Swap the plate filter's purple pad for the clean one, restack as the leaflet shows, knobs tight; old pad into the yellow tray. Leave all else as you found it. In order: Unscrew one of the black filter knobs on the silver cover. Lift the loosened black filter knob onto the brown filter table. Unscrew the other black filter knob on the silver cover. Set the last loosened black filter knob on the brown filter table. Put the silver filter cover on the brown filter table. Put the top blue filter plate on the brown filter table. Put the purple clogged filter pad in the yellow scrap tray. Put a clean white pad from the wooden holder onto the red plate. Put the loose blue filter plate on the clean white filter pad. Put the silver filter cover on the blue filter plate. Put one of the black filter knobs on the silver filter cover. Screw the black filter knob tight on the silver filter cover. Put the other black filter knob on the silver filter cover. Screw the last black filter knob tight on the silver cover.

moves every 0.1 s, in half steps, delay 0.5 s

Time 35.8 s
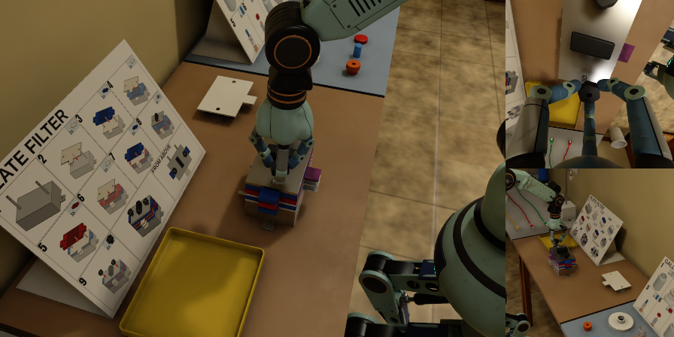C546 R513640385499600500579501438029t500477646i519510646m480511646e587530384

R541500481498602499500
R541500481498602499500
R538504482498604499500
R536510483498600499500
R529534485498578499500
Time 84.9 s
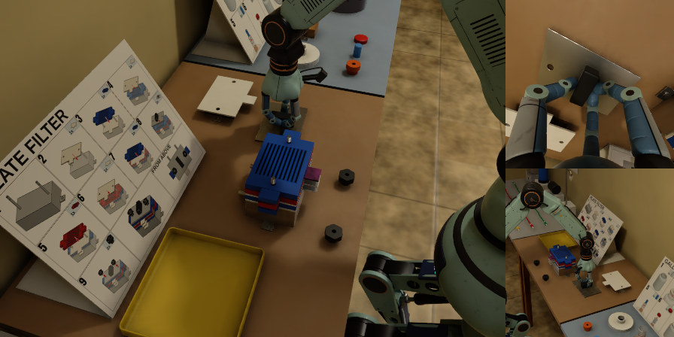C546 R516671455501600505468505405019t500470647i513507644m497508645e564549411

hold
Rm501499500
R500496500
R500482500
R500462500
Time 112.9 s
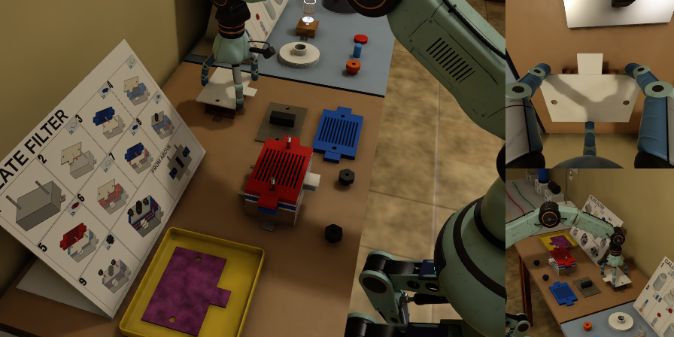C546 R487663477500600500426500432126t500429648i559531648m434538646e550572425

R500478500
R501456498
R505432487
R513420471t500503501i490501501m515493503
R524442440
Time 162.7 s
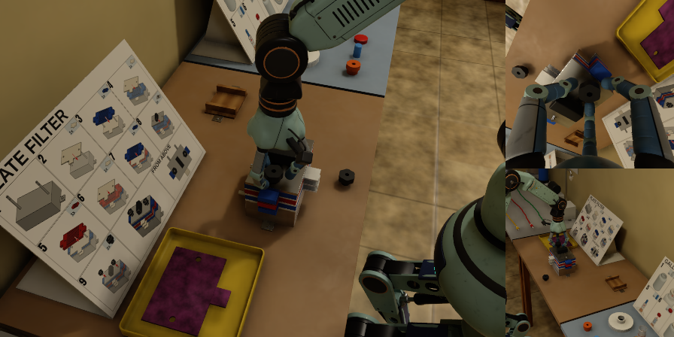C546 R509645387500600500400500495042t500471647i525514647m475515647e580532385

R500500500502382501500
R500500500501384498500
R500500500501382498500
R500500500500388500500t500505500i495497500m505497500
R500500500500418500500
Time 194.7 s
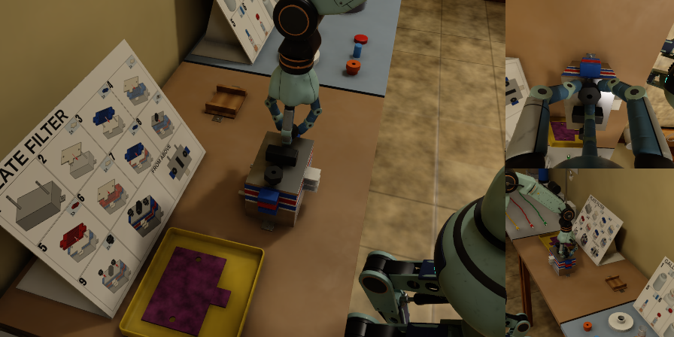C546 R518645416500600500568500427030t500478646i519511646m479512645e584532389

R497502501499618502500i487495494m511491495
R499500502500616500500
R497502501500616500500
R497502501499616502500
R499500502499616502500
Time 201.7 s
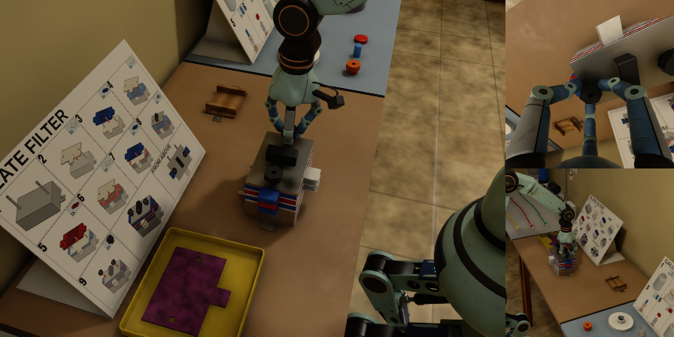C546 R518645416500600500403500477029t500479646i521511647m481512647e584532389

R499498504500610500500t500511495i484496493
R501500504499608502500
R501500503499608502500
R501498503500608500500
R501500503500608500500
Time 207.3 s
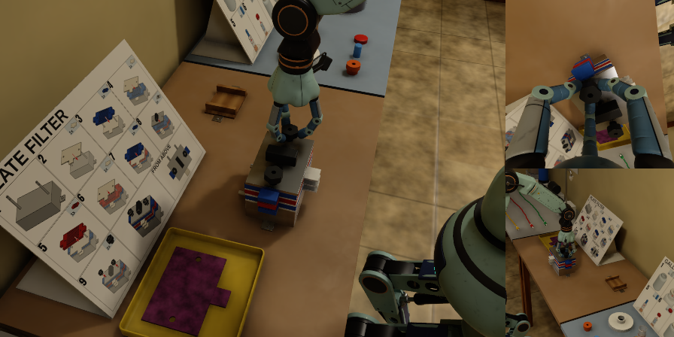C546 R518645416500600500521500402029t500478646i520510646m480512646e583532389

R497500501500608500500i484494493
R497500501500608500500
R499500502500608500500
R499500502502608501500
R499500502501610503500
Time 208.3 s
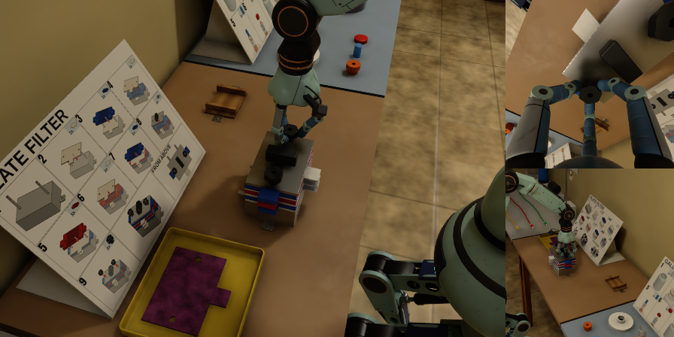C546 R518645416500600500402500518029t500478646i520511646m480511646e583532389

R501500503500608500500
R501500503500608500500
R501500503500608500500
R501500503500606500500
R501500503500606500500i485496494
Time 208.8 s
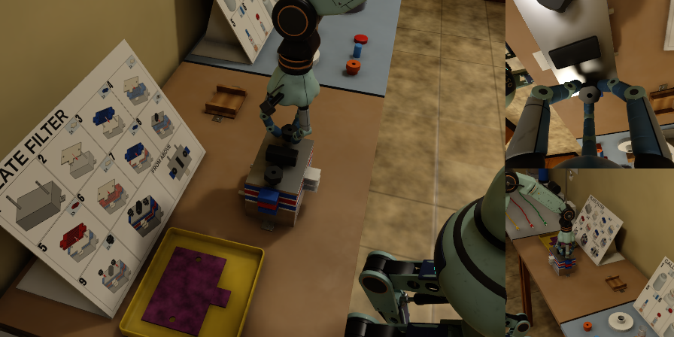C546 R518645416500600500465500594028t500478646i519511646m480510646e583532389

R501500503502608501500
R502500501502610501500
R502500501500608500500
R502500501500600500500
R502500501500562500500i487495494
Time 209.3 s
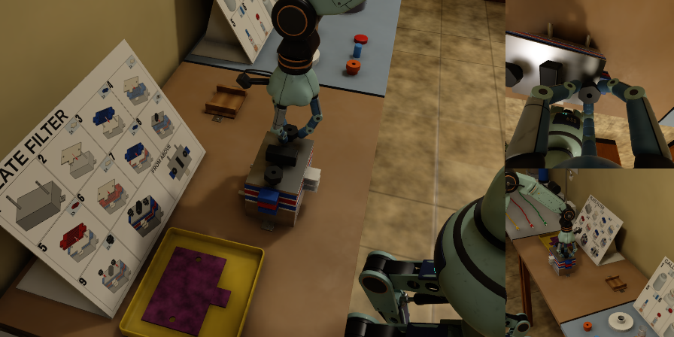C546 R518646416500600500562500579028t500478646i518511646m479510646e583532390

hold
hold
hold
R500500500500496500500t500506498i494497497m508497497
R500500500500492500500t500501500i499500500m501500500
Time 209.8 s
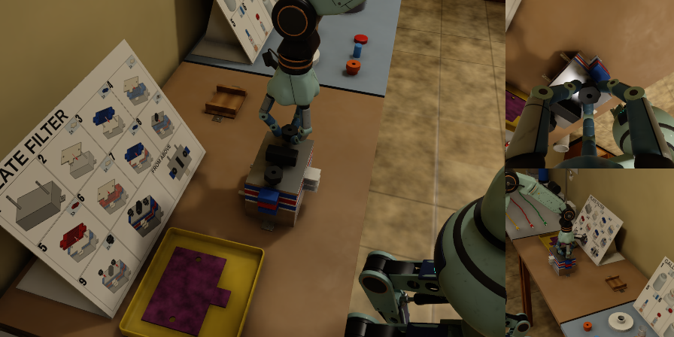C546 R518646416500600500600500494029t500478646i518512646m478510646e583532390

R500500500500478500500t500498500i502501500m498501500
R500500500500458500500t500496500i503502500m497502500
R500500500500426500500t500495500i504502500m497502500
R500500500500398500500
R500500500500386500500i503501500m499501500
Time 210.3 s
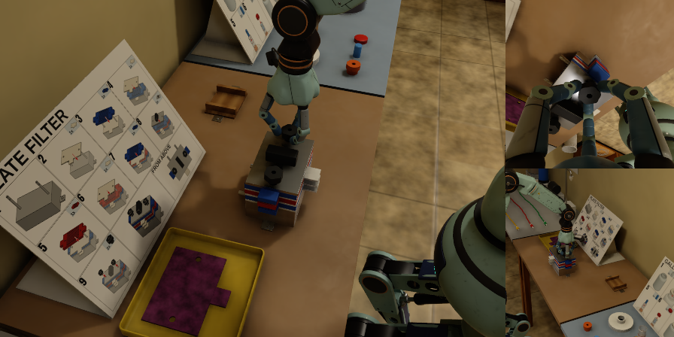C546 R518646416500600500600500492029t500478646i518512646m478510646e583532390

R500500500500382500500i502500500m500502500
R500500500501382498500i502500500m501502500
R500500500501382498500
R500500500500382500500
R500500500500384500500m500501500
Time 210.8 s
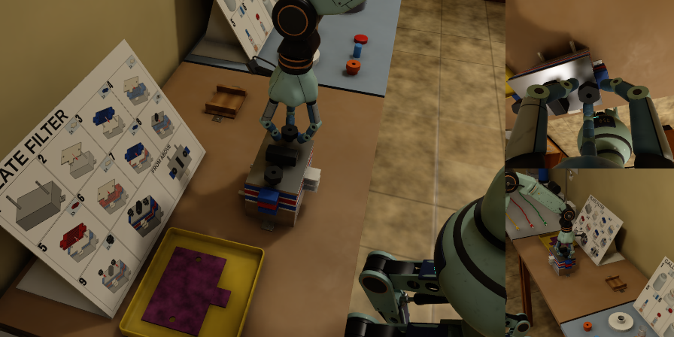C546 R518646416500600500584500555039t500472647i522514647m474512647e583532390

R500500500500384500500t500499500
R500500500500384500500
R500500500501384498500
R500500500501384498500
R500500500500382500500
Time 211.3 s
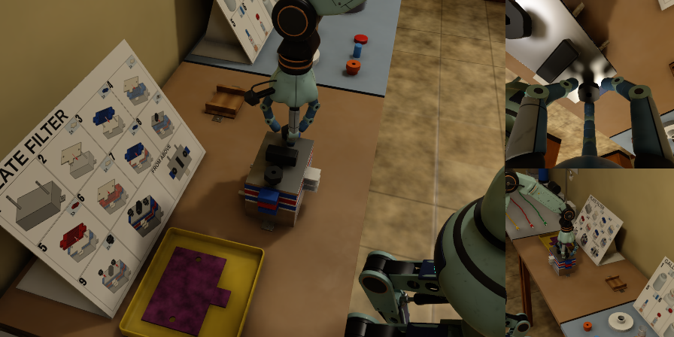C546 R518646416500600500486500599041t500472647i524514647m475514647e583532390

R500500500500382500500
R500500500501382498500
R500500500501384498500
R500500500501384498500
R500500500500382500500
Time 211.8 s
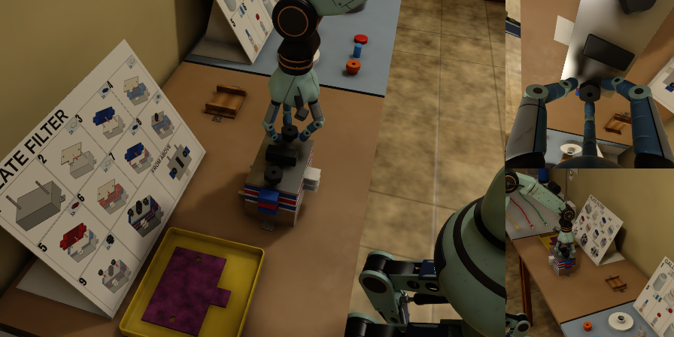C546 R518646416500600500405500532041t500471647i524514647m475514647e583532389

R500500500500382500500
R500500500501384498500
R500500500501382498500
R500500500500388500500t500505500i496497500m505497500
R500500500500416500500
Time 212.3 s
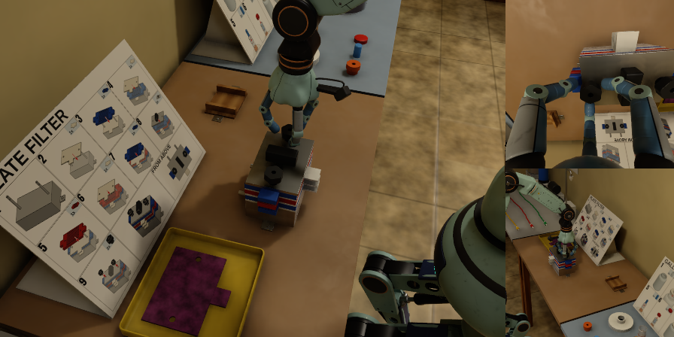C546 R518646416500600500430500429041t500471647i524514647m475514647e583532389

R500500500500448500500t500505500i496497500
R500500500500478500500t500505500i495497500m505497500
R500500500500498500500t500505500i499500500m501500500
R500500500500514500500t500503500
R500500500500524500500t500504498i494496497m507496497
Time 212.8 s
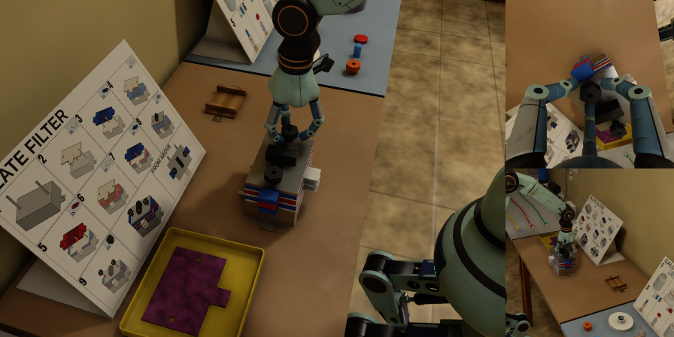C546 R518646416500600500529500404038t500473647i523513647m477513647e583532390

R500500500500536500500t500508496i488493494m513492494
R500500500500552500500t500511495i484491492m516490492
R500500500500576500500
R500500500500596500500i484493493m514491493
R500500500500606500500
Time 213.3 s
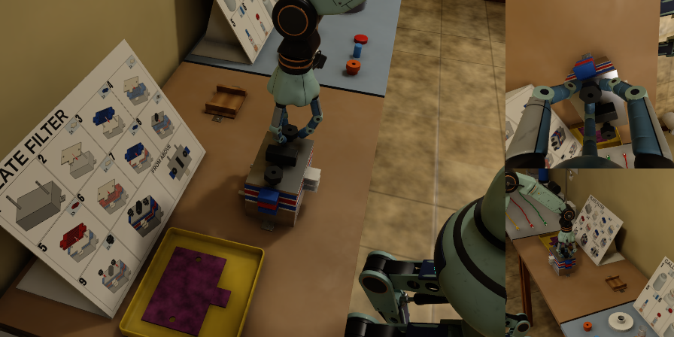C546 R518645416500600500537500407032t500478647i521512647m479513647e583532390

R500500500500608500500
R500500500499608502500
R499500502499610502500
R499500502500608500500
R499500502500608500500
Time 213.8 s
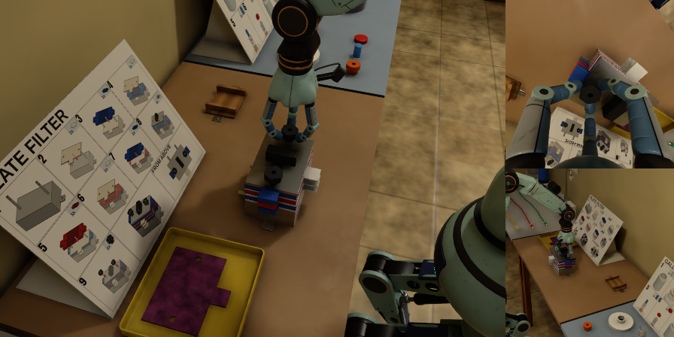C546 R518646416500600500470500405029t500479646i520511646m481512647e583532390

R499500502500608500500i484494493m513490493
R499500502499608502500
R499500502501608503500
R499500502500610500500
R499500502500608500500
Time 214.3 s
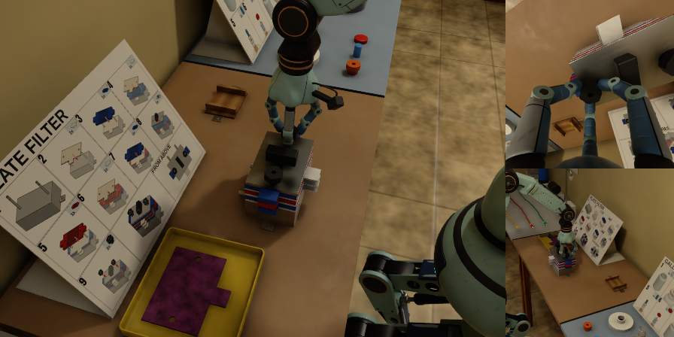C546 R518646416500600500403500477028t500479646i521511646m481512646e583532390

R499500504500608500500
R499500502501608503500t500511495i484495494m512491494
R499500502501608503500
R501500503500608500500
R501500503500608500500
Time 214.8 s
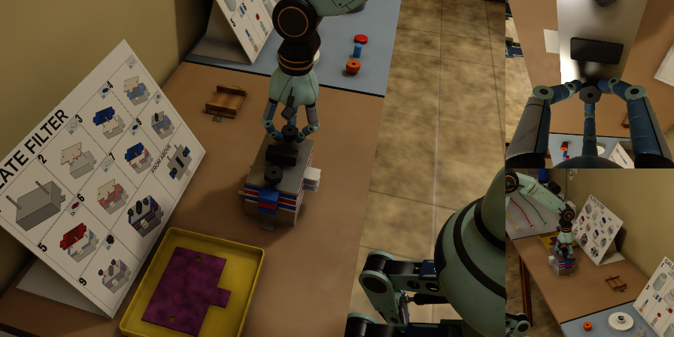C546 R518646416501600500431501572028t500478647i520510646m481511646e583532390

R501500503500608500500
R501500503500608500500
R501500503500608500500
R501500503502608501500i486495494m515493493
R502500501502608501500
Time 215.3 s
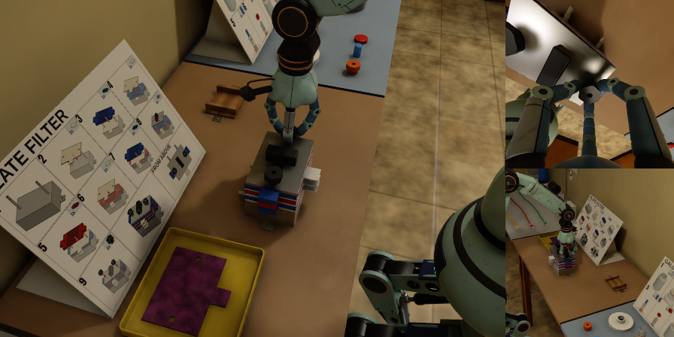C546 R518646416500600500526500596028t500478646i519511646m480510647e583532390

R500500500500600500500
R500500500500564500500
hold
hold
R502500501500500500500
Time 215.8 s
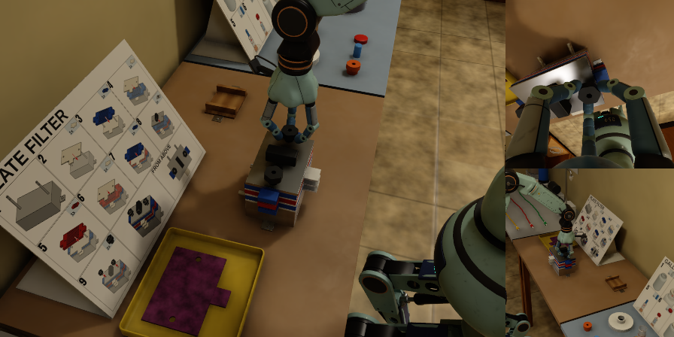C546 R518646416500600500596500527028t500478646i518511646m479510647e583532390

Rt500508496i490495495m512495495
R500500500500496500500t500503499i497498499m504498499
R500500500500490500500t500499500i501501500m499501500
R502500501500476500500t500497500i503502500m497502500
R502500501500458500500t500495500i504502500m496503500
R500500500500430500500t500495500i505502500m497503500
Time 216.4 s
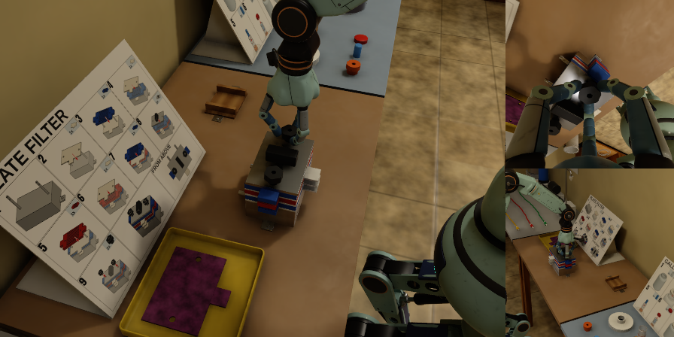C546 R518646416500600500599500489028t500478646i518511646m479510647e583532390

R500500500500402500500t500496500
R500500500500390500500t500498500m500502500
R500500500500388500500
R500498500500388500500
R499498502500386500500
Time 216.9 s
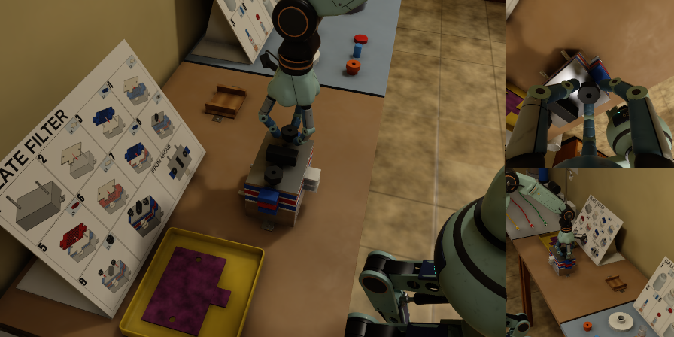C546 R518646416500600500599500515037t500474646i522513647m476512647e583532390

R499500502501386498500
R498500499501388498500
R498500499500388500500
R500500500500388500500
R502500501500388500500
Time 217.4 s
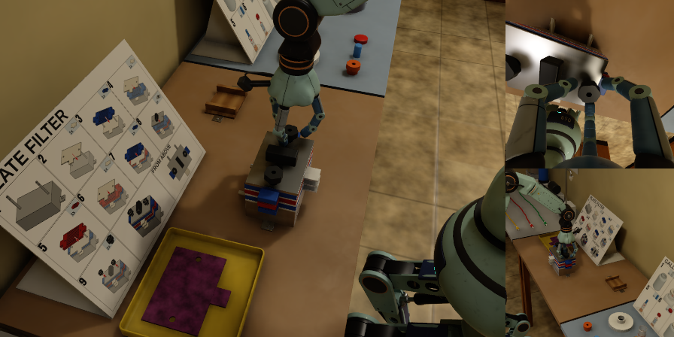C546 R518646416500600500536500593042t500471646i525514647m475515647e583532389

R500500500501388498500
R500500500501388498500
R500500500500388500500
R500500500500388500500
R500500500501386498500
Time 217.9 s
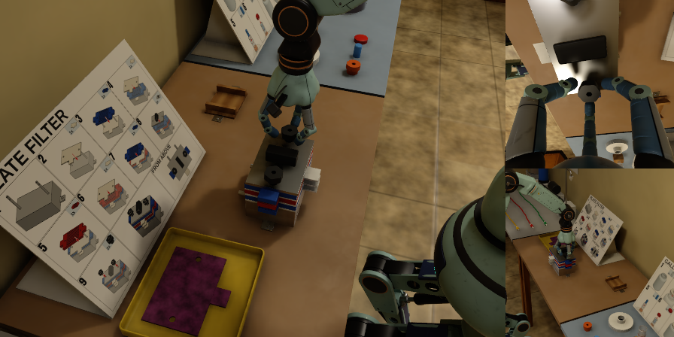C546 R518646416500600500435500576042t500471646i525514647m475515647e583532390

R500500500501386498500
R500500500500394500500t500505500i495497500m505497500
R500500500500418500500
R500500500500450500500t500505500m505497500
R500500500500478500500t500505500i500500499m505497499
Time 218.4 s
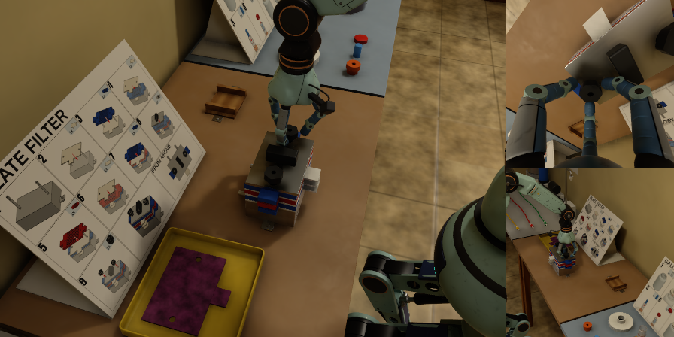C546 R518646416500600500402500479042t500471646i525514647m475515647e584532389

R500500500500498500500t500505500i500500499m505497499
R500500500500514500500t500505500m501499499
R500500500500524500500t500502499i495496499m505497498
R500500500500536500500t500506497i489493496m510494495
R501500498500552500500t500508496i486492495m513492494
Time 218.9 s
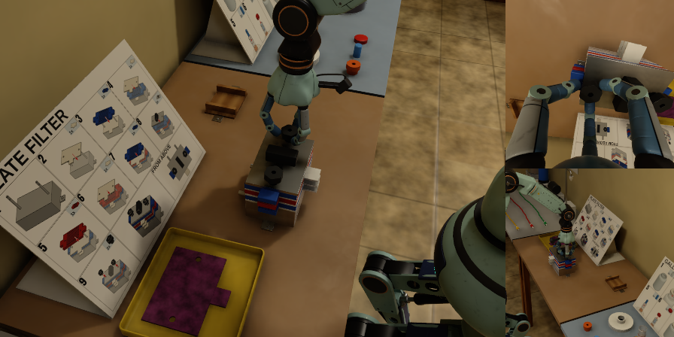C546 R518646416500600500443500418033t500476646i521513647m479512647e583532390

R500500500500576500500t500507497i488495496m510493496
R500500500500598500500i489496496m510494496
R500500500500608500500i488496495m510494495
R500500500500610500500t500509496i487495494m512493494
R500500500499610502500t500510496i486494494m513492494
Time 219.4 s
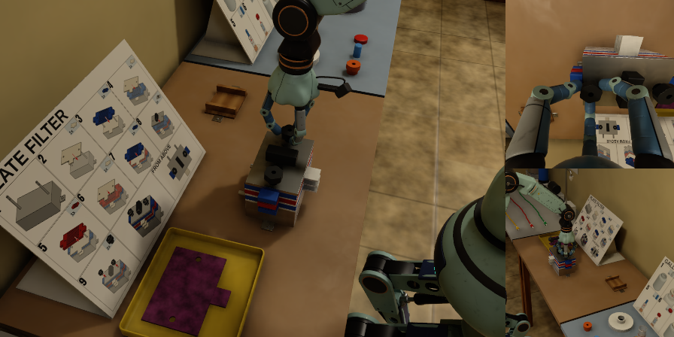C546 R518646416500600500426500433029t500478647i521512647m481512647e583532390

R500500500499610502500t500511495i485494493m513492493
R499500502500610500500i485494494
R497500501500610500500
R497500501499610502500i485495494
R499500502499608502500
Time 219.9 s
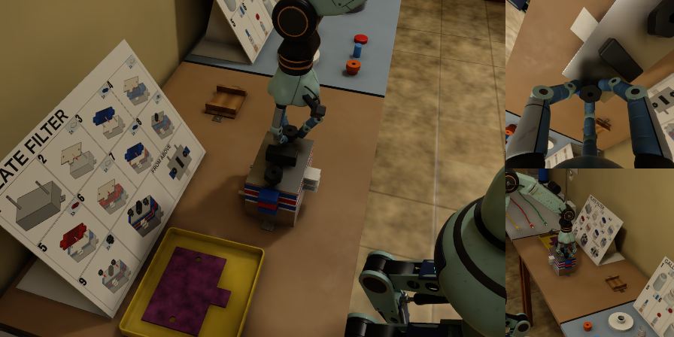C546 R518646416500600500402500521029t500478646i521511646m481511646e583532390

R499500502500610500500
R499500502500610500500
R499500502502610501500
R499500502502610501500
R499500502499612502500
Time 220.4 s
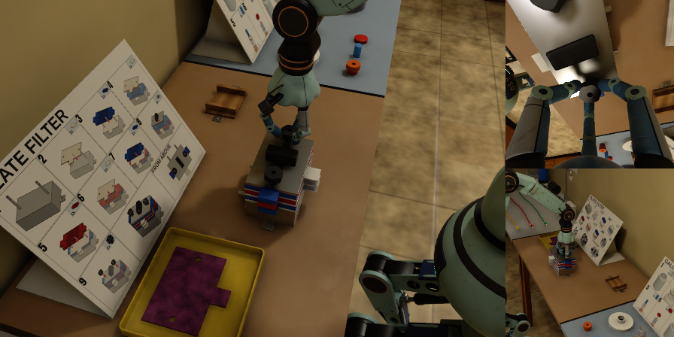C546 R518646416500600500469500595028t500478646i520511646m481510646e583532390

R499500504499610502500
R499500504500608500500
R499500502500602500500i488494495m515494494
R501498503502564501500
R501498503502522501500
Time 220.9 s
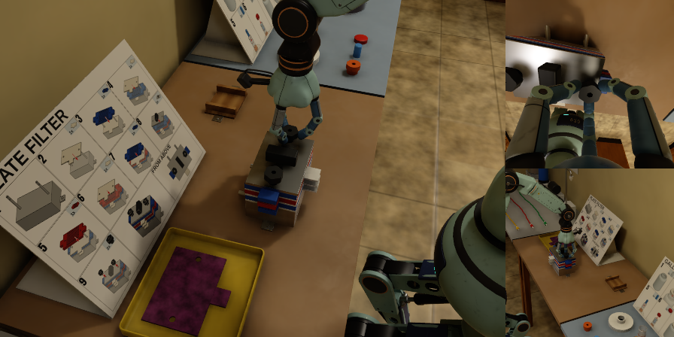C546 R518646416500600500567500574028t500478646i520512646m480510646e583532390

hold
hold
hold
R500500500500500500500i488493494m516494493
hold
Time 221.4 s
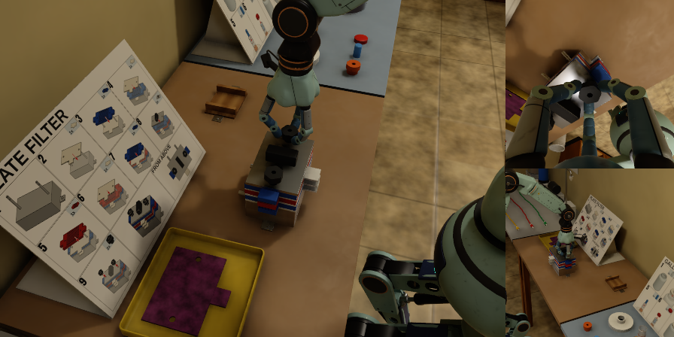C546 R518646416500600500600500503029t500478646i519512646m480510647e583532390

hold
hold
R500500500500500500500
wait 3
R501500503500496500500t500508497i491495496m511496496
R501500503500488500500t500502499i497498499m503499499
R501498503500476500500t500499500i501501500m499501500
R501500503500458500500t500497500i503502500m498502500
R501500503500430500500t500496500i505502500m497503500
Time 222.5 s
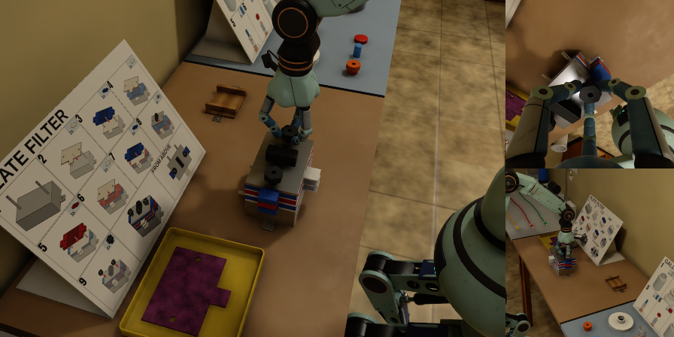C546 R518646415500600500600500502029t500478646i520512646m480510646e583532390

R500500500500406500500
R500500500500398500500i502501500
R500500500501396498500t500499500i501500500m499501500
R500500500501396498500t500499500
R500500500500394500500m499501500
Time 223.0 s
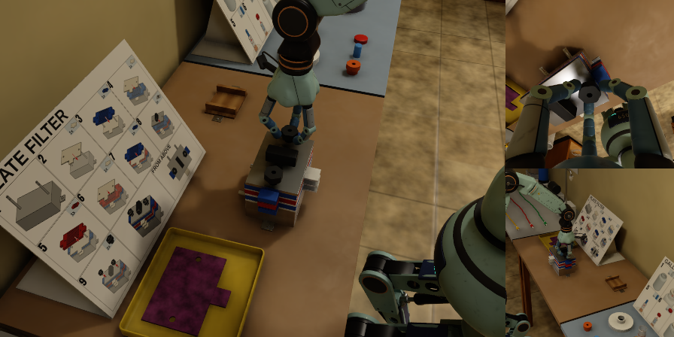C546 R518646416500600500598500521033t500476646i520513646m478511647e583532390

R500500500500394500500t500499500
R500498500500394500500t500499500
R500500500500396500500
R500500500500396500500
R500500500501394498500
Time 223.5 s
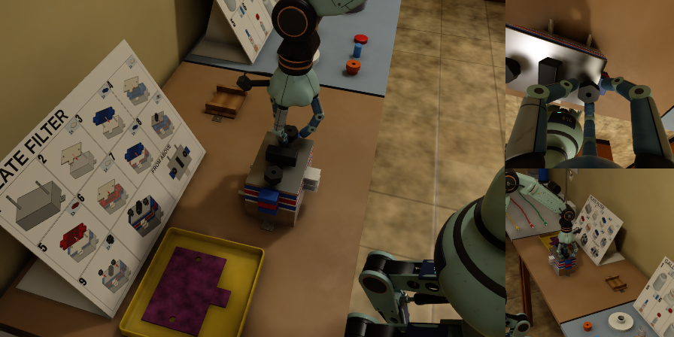C546 R518646416500600500539500592039t500473646i524514646m476513647e583532390

R500500500501394498500
R500500500500396500500
R500500500500398500500
R500500500501424498500
R500500500501452498500t500505500i496497500m505497500
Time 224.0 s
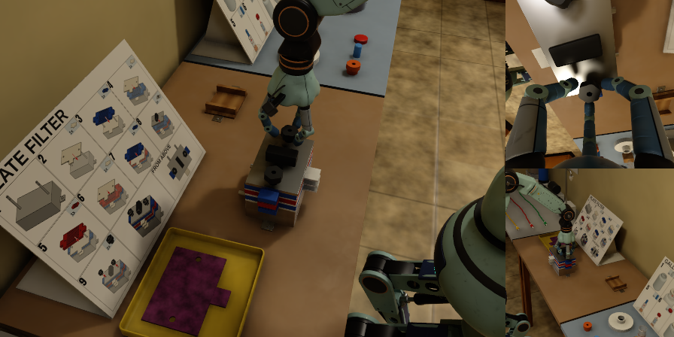C546 R518646416500600500443500582041t500472646i524514646m475514647e583532390

R500500500500476500500
R500500500500492500500t500505500m505497500
Rt500505500i499499500m505497500
Rt500505500i501500500m505497500
Rt500501499i499499499m502499499
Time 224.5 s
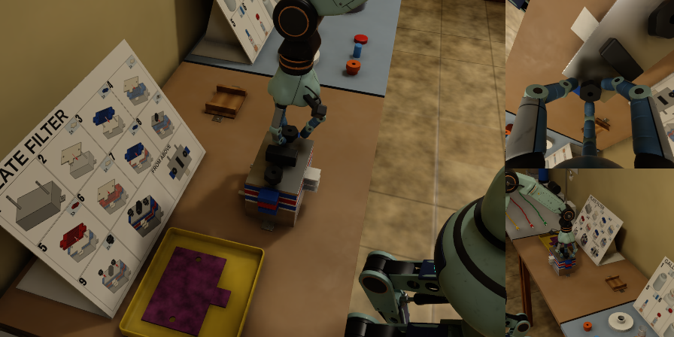C546 R518646416500600500400500505041t500471646i524514646m475514647e583532390

Rt500510496i486492494m514493493
Rt500518491i476486487m523487486
R500500500500502500500t500519490i475486486m524487485
R500498500500510500500m523487486
R500498500500520500500m524486485
R500498500499538502500t500519491i475486486
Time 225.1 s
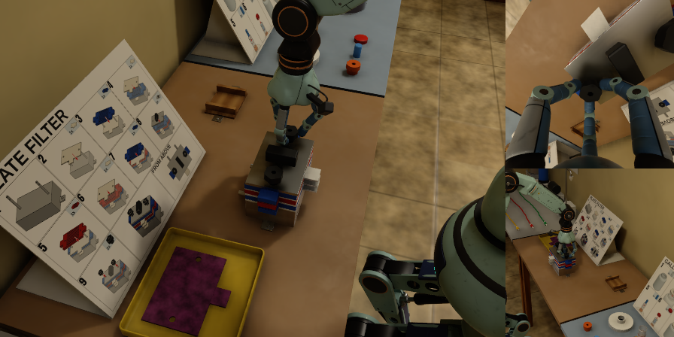C546 R518646416500600500400500493031t500477647i522513647m481511647e583532390

R500500500499560502500i475486485m524485484
R498500499500584500500i474485485m525485484
R498500499500596500500t500520490i473485484m525485483
R498500499500588500500t500523488i471484482m528484481
R500498500500576500500t500525486i469483479m531482478
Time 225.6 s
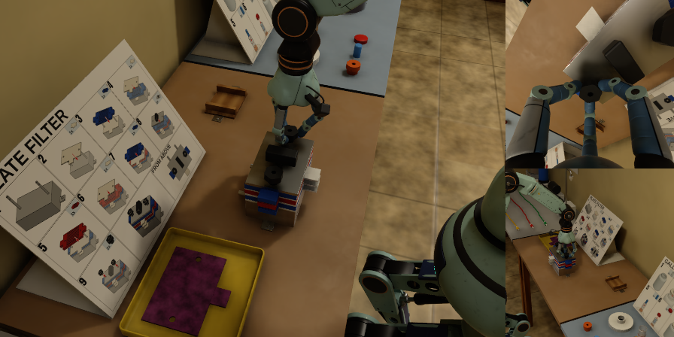C546 R518646416500600500400500505028t500479646i520511646m482511646e583532390

R497498501499568502500
R497500501499566502500m530482478
R497498501502566501500
R497498501502566501500
R497498501499568502500
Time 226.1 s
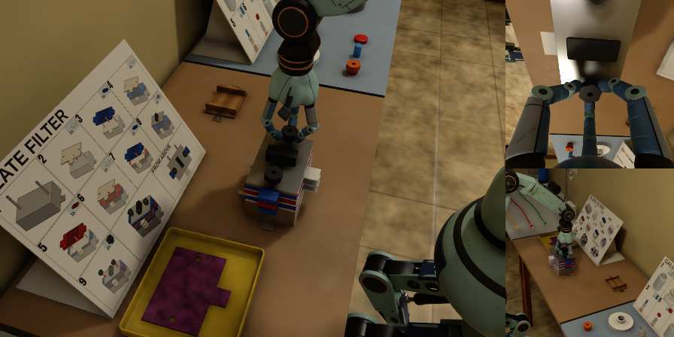C546 R518646416501600500433500574027t500478646i520511646m482510646e583532390

R497498501499568502500i467485479m529481478
R497498501500568500500
R497498503500564500500i466487479m527479479
R497498503502548501500
R497498503502532501500
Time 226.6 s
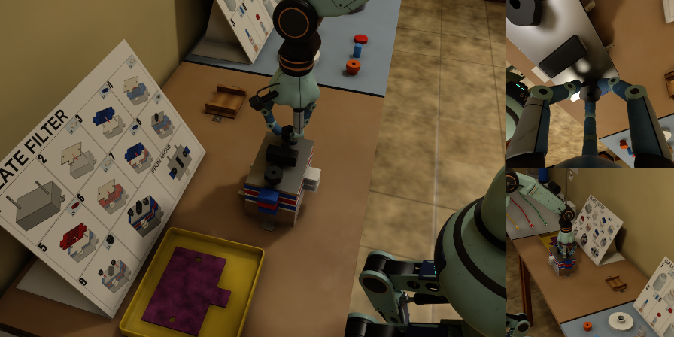C546 R519646416500600500489500599027t500478646i521510646m483511646e583532390

R497498503500524500500i465489479m526477478
R497498503499524502500
R497498503501524503500
R497498503502524501500i465490479m526475478
R497498503500524500500
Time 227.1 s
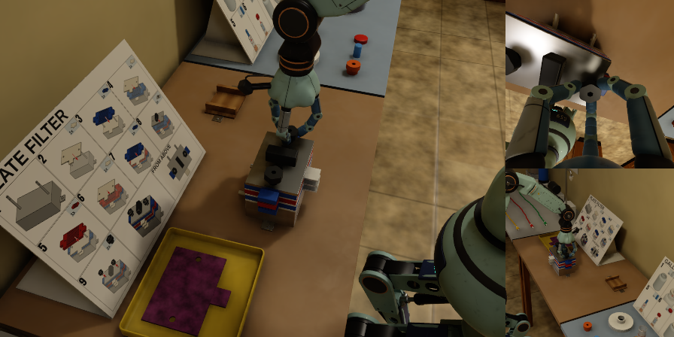C546 R519646415500600500542500591027t500478646i522508646m484513646e583532389

R498498506500524500500
R498498506500524500500i464491478m525474478
R500500500500496500500
hold
hold
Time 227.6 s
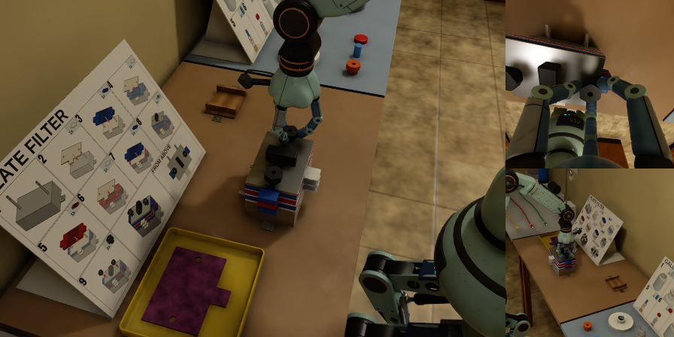C546 R518646415500600500560500580027t500478646i522508646m484513646e583532389

hold
Rt501525486i465491479m526474478
Rt501521490i471490484m524480483
Rt500508497i488497496m509491496
Rt500499500i501500500m499500500
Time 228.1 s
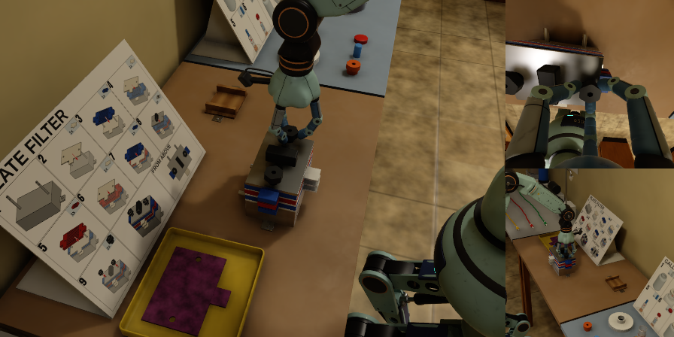C546 R518646415500600500563500578027t500478646i521510646m483511646e583532390

Rt500497500i502502500m498501500
R500502500500502500500t500496500i503503500m496502500
Rt500492500i506506500m491504500
R500500500t500492500i506506500m491504500
Rt500495500i503503500m494502500
R500498500
R500484500
R500466500t500495500i504503500m495503500
R507448492500486500500t500491500i508505500m491505500
R515436482500470500500m492504500
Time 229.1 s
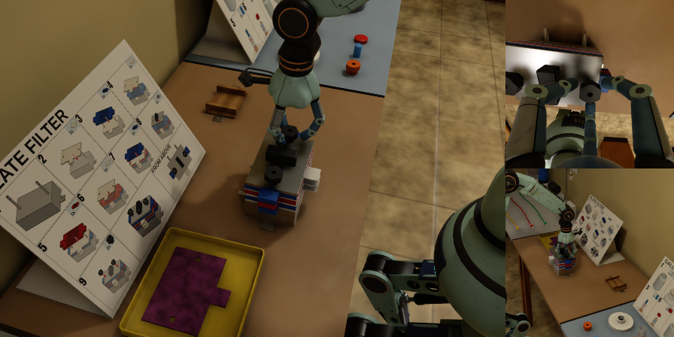C546 R518646415500600500564500577044t500470646i527515646m475515647e583532389

R527432467500446500500
R536432453501424498500
R542430447501414498500
R542432447498414499500
R539436450499418497500
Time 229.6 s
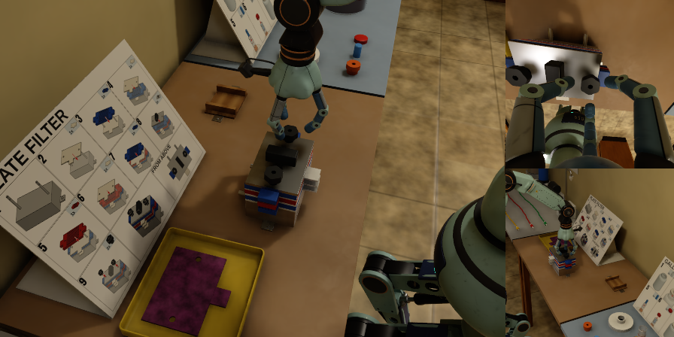C546 R519639415500600500561500579056t500464646i531518646m469518647e587530388

R535442455499426497500
R527456465499442497500
R517472476498462499500
R507484488498480499500
hold
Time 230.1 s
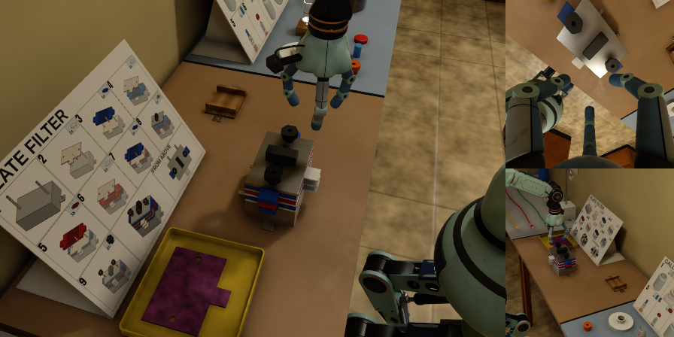C546 R529620403499600500497499600066t500459646i536520646m464520647e607526381

R500500500
hold
hold
hold
hold
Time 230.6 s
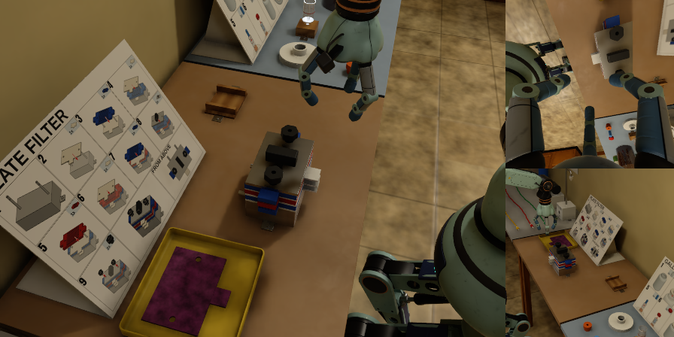C546 R535609395499600500452500588066t500459646i536520646m464520647e618525380

hold
hold
hold
hold
hold
